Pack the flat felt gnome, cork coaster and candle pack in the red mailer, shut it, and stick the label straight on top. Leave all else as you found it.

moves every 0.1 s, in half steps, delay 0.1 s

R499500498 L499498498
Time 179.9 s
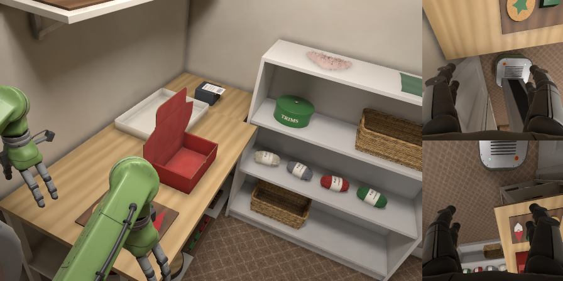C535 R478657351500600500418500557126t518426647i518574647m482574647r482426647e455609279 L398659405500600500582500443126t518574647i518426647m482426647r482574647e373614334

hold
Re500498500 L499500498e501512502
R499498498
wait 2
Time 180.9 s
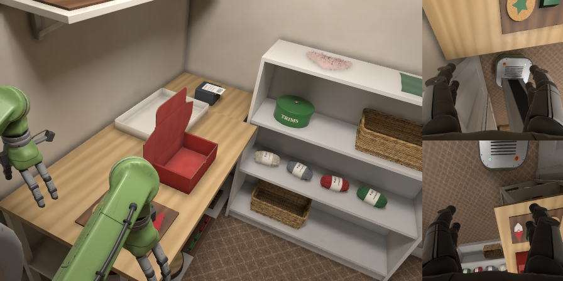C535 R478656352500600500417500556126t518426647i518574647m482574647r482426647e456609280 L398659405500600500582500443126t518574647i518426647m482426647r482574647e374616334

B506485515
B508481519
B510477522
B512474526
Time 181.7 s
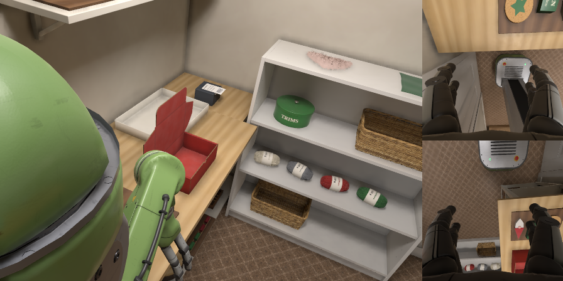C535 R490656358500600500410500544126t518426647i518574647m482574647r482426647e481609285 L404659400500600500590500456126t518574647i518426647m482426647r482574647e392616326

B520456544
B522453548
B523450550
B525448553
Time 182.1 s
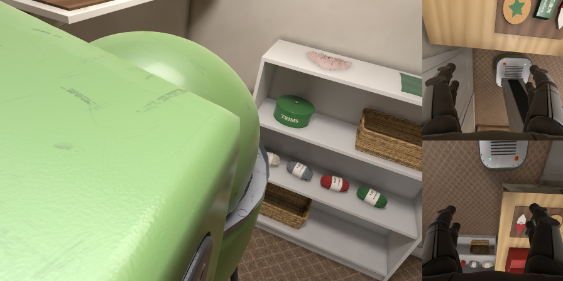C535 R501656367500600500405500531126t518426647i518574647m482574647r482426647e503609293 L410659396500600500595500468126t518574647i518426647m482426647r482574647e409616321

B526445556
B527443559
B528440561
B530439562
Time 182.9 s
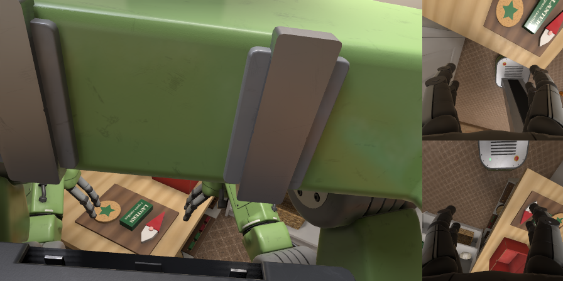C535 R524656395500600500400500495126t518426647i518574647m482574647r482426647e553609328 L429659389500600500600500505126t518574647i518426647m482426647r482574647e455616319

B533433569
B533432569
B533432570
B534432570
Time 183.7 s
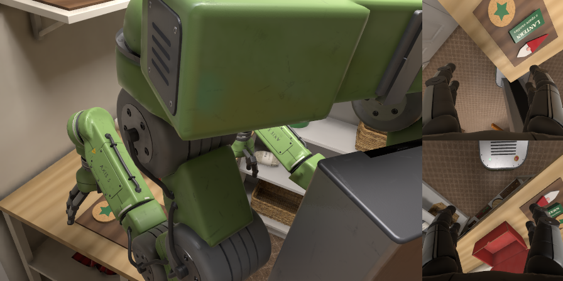C535 R536656436500600500411500454126t518426647i518574647m482574647r482426647e589609386 L451659391500600500589500545126t518574647i518426647m482426647r482574647e504616338

B531436566
B531437564
B530438563
B529440561
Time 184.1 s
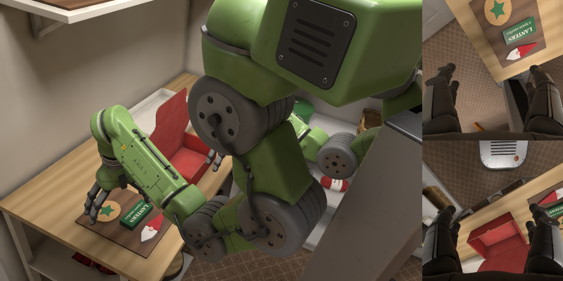C535 R535656456500600500422500438126t518426647i518574647m482574647r482426647e598609417 L461659395500600500579500562126t518574647i518426647m482426647r482574647e523616353

B528442560
B526444557
B525447554
B524450552
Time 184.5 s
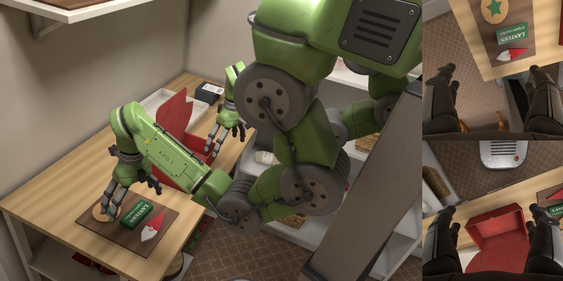C535 R531657474500600500434500425126t518426647i518574647m482574647r482426647e599609445 L469659401500600500566500575126t518574647i518426647m482426647r482574647e537616370

B522453549
B520455545
B519458542
B518462539
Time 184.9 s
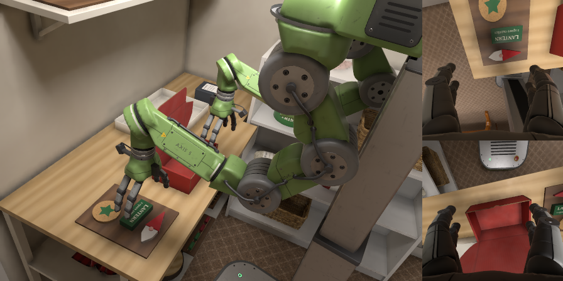C535 R525657488500600500447500415126t518426647i518574647m482574647r482426647e597609468 L475659406500600500554500584126t518574647i518426647m482426647r482574647e546616384

B516466535
B514469531
B512472528
B511476524
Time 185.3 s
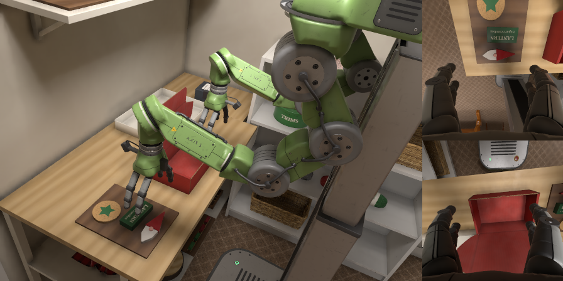C535 R520657496500600500454500411126t518426647i518574647m482574647r482426647e594609484 L477659410500600500546500589126t518574647i518426647m482426647r482574647e551616395

B509480520
B507484516
B504489512
B503493507
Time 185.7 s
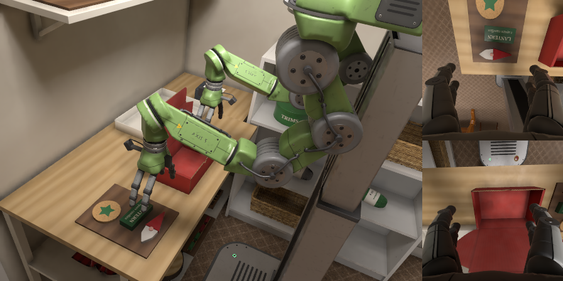C535 R517657501500600500460500409126t518426647i518574647m482574647r482426647e592609492 L479659412500600500541500591126t518574647i518426647m482426647r482574647e553616401

B501496503
hold
hold
hold
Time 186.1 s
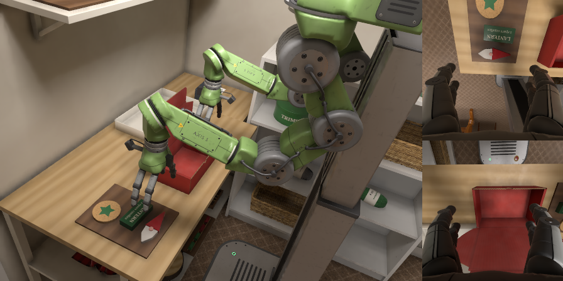C535 R516657501500600500460500408126t518426647i518574647m482574647r482426647e591609493 L480659412500600500540500592126t518574647i518426647m482426647r482574647e554616402

hold
hold
R502500518499486494500t500504500i500496500m500496500r500504500 L483508508500508500500t500495500i500505500m500505500r500495500
R500500534499470488500t500510500i500490500m500490500r500510500 L461520514500518500500t500490500i500510500m500510500r500490500
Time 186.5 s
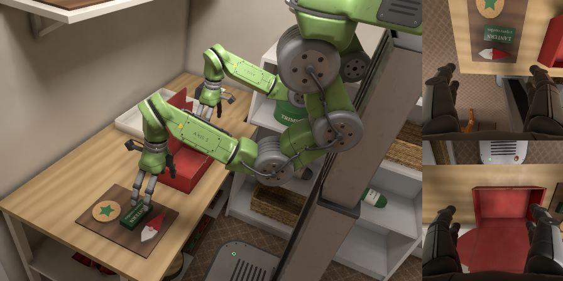C535 R517657501501600500462500408126t518426647i518573647m482573647r482427647e590608493 L479659413500600500540500591126t518574647i518426647m482426647r482574647e552616402

R497502549500458484500t500511500i500489500m500489500r500511500 L442530520500526500500t500488500i500512500m500512500r500488500
R496504559500448482500t500510500i500489500m500489500r500511500 L428538526500530500500t500490500i500511500m500511500r500489500
R497502563500444480500t500507500i500489500m500489500r500511500 L425544528500532502500t500493500i500504500m500504500r500496500
R499502564500442480500t500505500i500496500m500496500r500504500e457480515 L427548528500532502500i500504500m500504500r500496500e465510508
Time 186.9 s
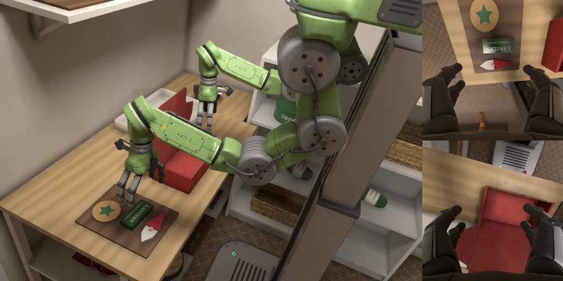C535 R516657513513599501495502400104t518440647i518560647m482560647r482440647e581602495 L466667417501600500558500582103t518560647i518440647m482440647r482560647e538619405

R505502564499442486500t500505500i500496500m500496500r500504500 L428550526500532502500t500499501i500512501m500512501r500488501
R509502563497440490500t500499500i500496500m500496500r500504500 L432552523500532502500t500504500i500501500m500501500r500499500
R513502563496440496500t500509501i500478500m500478500r500522500 L436554523502532502500t500500499i500499499m500499499r500501499
R515502561494440505500t500501500i500499500m500499500r500501500 L442556522502530502500i500496499m500496499r500504499
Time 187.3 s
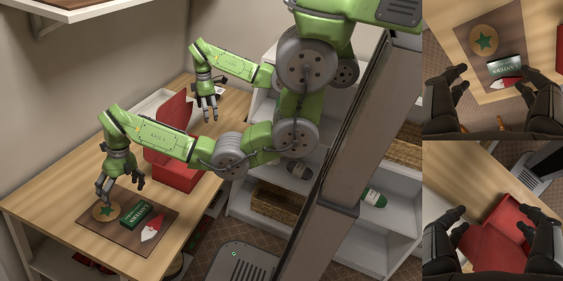C535 R517658527521597507538498407093t518444647i518553647m482553647r482447647e577600498 L450678423501600500575500566097t518559647i518446647m482446647r482554647e524619408

R517502561491440511500t500506500i500495500m500495500r500505500 L452548517500524504500
R518502558489442513500t500499499i500509499m500509499r500491499 L465536512500516504500t500499500
R520502556488444515500t500499499 L483518506500510502500
R522502554488446515500
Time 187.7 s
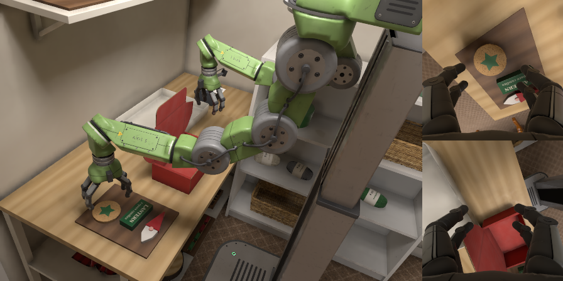C535 R520659540510599506574497433084t518449647i518549647m482549647r482451647e582600499 L440688426501600500585499553098t518557646i518443647m482443647r482557647e515618410

R519500546489456513500
R512500535493468511500
R506500517497482506500
L500500500
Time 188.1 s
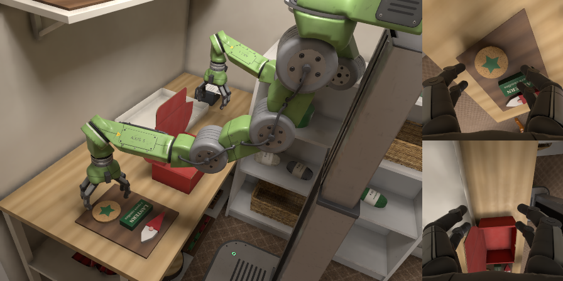C535 R522659549500600500590500457089t518447646i518552647m482552647r482448647e583600501 L440688426500600500585500552097t518557646i518443647m482443647r482557647e515618410

Re494538505 Le500510500
Re496538502 Le500508500
hold
R502498500500500500500
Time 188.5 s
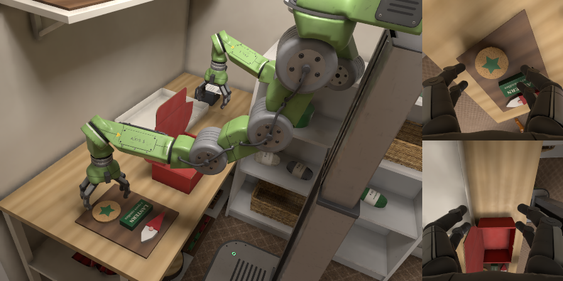C535 R522659549500600500591500458089t518447646i518552647m482552647r482448647e582605501 L440688426500600500585500552097t518557646i518443647m482443647r482557647e515619410

hold
hold
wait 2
R504498498
L504498500
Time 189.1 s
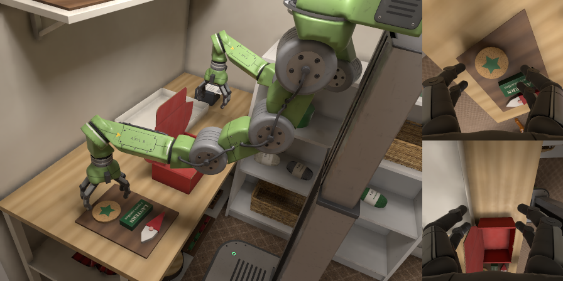C535 R522659549500600500591500458089t518447646i518552647m482552647r482448647e583604501 L440688426500600500585500552097t518557646i518443647m482443647r482557647e515619410

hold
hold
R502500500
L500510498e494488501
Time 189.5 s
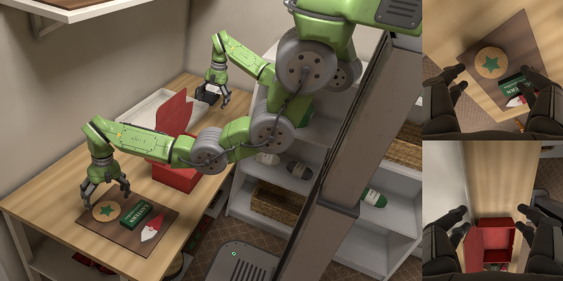C535 R522659549500600500591500458089t518447646i518552647m482552647r482448647e583604501 L440688426500600500585500552097t518557646i518443647m482443647r482557647e516619410

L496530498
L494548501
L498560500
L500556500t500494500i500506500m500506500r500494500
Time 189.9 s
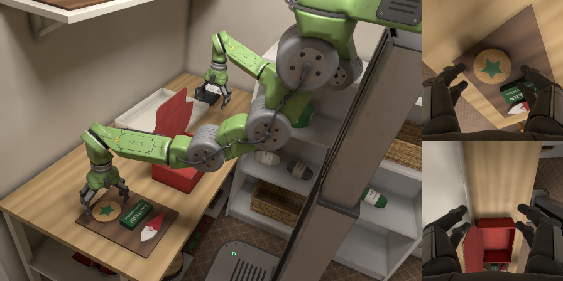C535 R522659549500600500591500458089t518447646i518552647m482552647r482448647e583604501 L439699426501600500585499552097t518557646i518444647m482444647r482556647e512618411

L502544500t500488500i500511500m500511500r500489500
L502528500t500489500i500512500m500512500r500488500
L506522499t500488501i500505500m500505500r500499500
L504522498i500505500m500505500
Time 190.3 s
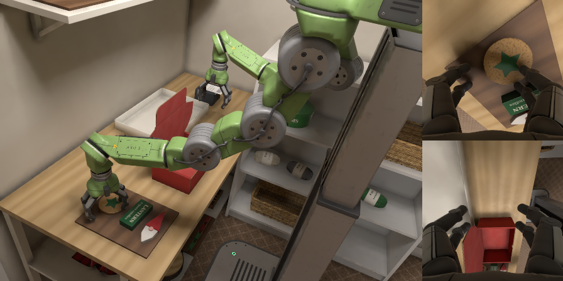C535 R523659549500600500591500458089t518447646i518552647m482552647r482448647e583604501 L439702427501600502586498552082t518553645i518454646m482454646r482549646e510617411

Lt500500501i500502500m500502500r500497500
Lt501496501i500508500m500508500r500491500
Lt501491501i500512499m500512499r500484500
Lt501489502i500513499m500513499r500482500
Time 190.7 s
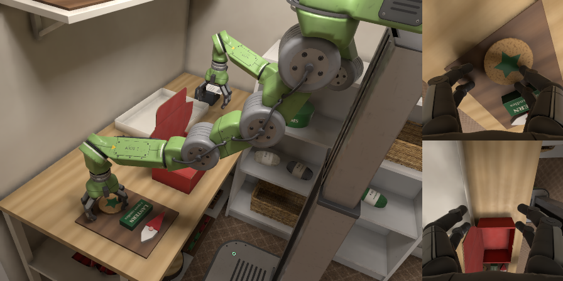C535 R523659549500600500591500458089t518447646i518552647m482552647r482448647e582604501 L439702427502600503586497552076t518554645i518462646m482462646r482551646e509617411

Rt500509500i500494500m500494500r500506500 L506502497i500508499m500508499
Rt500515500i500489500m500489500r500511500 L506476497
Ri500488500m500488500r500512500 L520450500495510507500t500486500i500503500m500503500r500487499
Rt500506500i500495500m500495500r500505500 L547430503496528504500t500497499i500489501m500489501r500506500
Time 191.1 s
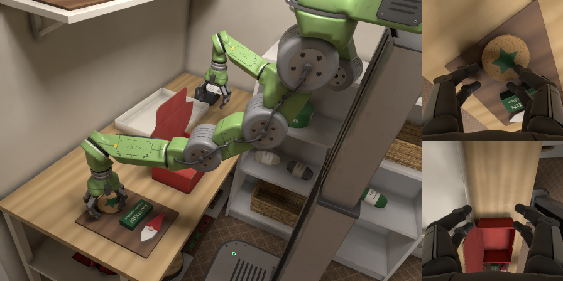C535 R522659549500600500591500458067t518460647i518543647m482543647r482457647e582604501 L440697427501600501587499549056t519541647i518470645m482470645r482533646e514618410

Ri500495500m500495500r500505500 L579430504498544502500
Rt500502500i500485499m500485499r500515499 L577448506498544500500
Rt500501500i500497500m500497500r500503500 L543476503
L510494501500506498500
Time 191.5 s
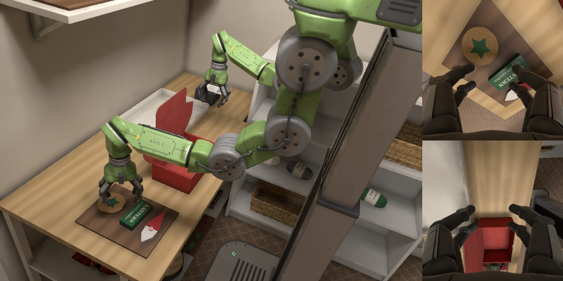C535 R523659549500600500591500458056t518462647i518534646m482534646r482466646e583604501 L454687428499600500597501526067t519542646i518459646m482459646r482542646e528621408

hold
hold
hold
hold
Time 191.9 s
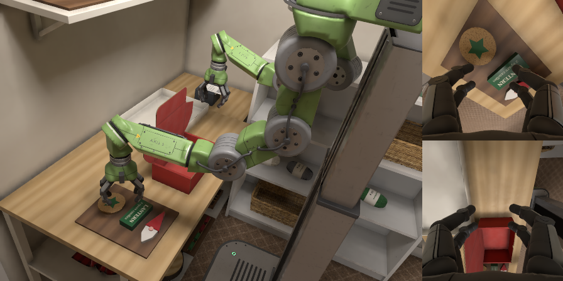C535 R522659549500600500591500458059t518462647i518538646m482538646r482462647e582604501 L453687428500600500597500526067t519542646i518459646m482459646r482542646e528621409

L500498502500518500500t500501500i500499500m500499500r500501500
L493500507500536500500t500506500i500493500m500493500r500507500
L487504509500550500500t500512500i500488500m500488500r500512500
L485506510500560500500t500513500i500486500m500486500r500513500
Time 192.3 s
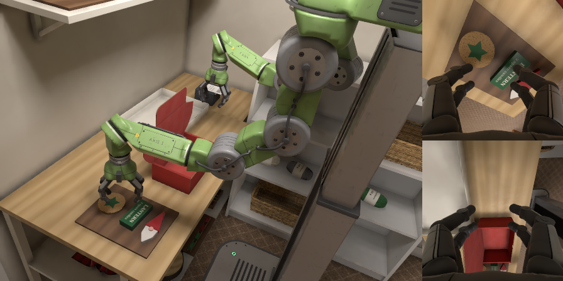C535 R523659549500600500591500458059t518462647i518538646m482538646r482462646e583604501 L451687429500600500600500503079t519548646i518453647m482453647r482548647e525621409

L485506510500564500500r500509500
L485504512502564502500
L487504511502566502500
L487502511500566500500
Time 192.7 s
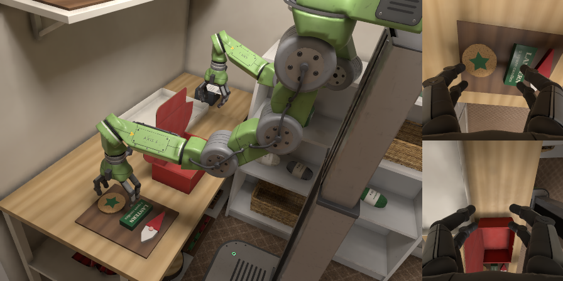C535 R522659549500600500591500458059t518462647i518538646m482538646r482462646e583604501 L447689432500600500587500450097t519556646i518443647m482443647r482556647e522621411

L485502512500564500500
L485504510500566500500
L485504510500566502500
L485504512500562502500
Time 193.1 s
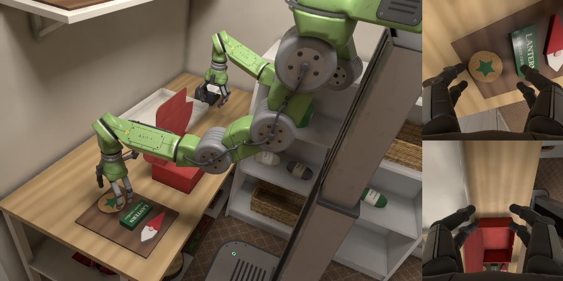C535 R522659549500600500591500458059t518462647i518538646m482538646r482462646e583604501 L444690434500600500558500418097t519556646i518443647m482443647r482556647e518620412

L489502509500552500500
L492502505500540500500
L496500502500522500500
hold
